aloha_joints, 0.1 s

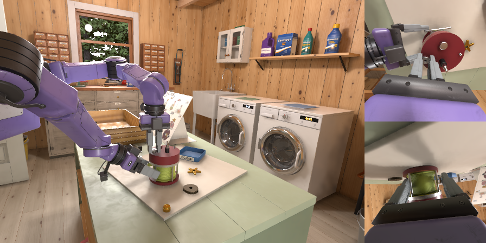R joints 100 -14 50 89 10 53 -76, 492 203 51, 66 49 -56, -60 80 0, 80. L joints 103 46 72 101 68 96 140, 509 191 136, 0 0 -100, 90 44 0, 18. Torso joints 684. Base. Camera 651 -466 394, -7 97 -23, 100 8 4
[1.799, 0.808, 1.251, 1.770, 1.192, 1.667, 2.444, 0.19, 1.741, -0.244, 0.865, 1.555, 0.170, 0.918, -1.334, 0.85, 0.684, 0.000, 0.000, 0.000]

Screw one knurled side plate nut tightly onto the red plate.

[1.841, 0.798, 1.199, 1.770, 1.234, 1.630, 1.818, 0.00, 1.740, -0.245, 0.864, 1.554, 0.171, 0.918, -1.334, 0.75, 0.684, 0.000, 0.000, 0.000]
